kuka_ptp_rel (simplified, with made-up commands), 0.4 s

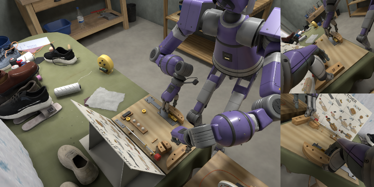R joints 47 37 -52 137 2 -99 70, 388 -107 779, 0 4 -100, 98 -18 0, 28, tips 15 25 124, 24 68 126, 6 68 125, -10 43 56. L joints 91 24 -56 64 92 -85 -76, 560 78 819, 0 1 -100, 27 96 1, 48, tips 15 -15 124, 24 -78 126, 6 -78 125, -10 -40 66. Torso joints 375. Base. Camera 1008 325 1595, -50 -53 -68, -67 74 -8

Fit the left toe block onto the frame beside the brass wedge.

R: PTP_REL {A1 5.39, A2 -8.98, A3 -2.87, A4 -7.52, A5 -1.65, A6 -3.08, A7 -0.48}
R: GRIP(13.6)
L: PTP_REL {A1 0.02, A2 0.04, A3 0.00, A4 0.19, A5 -0.02, A6 0.00, A7 0.15}
L: GRIP(48.0)
